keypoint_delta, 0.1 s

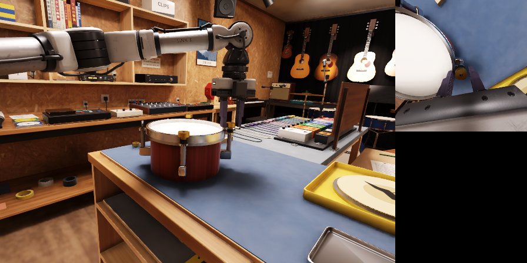R 99 113 584, 1 100 0, 95 -1 31, 35. Base. Camera 263, 1 24 97, 100 -5 0

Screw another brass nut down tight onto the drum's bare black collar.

R500499499514500479486500525 B500500500
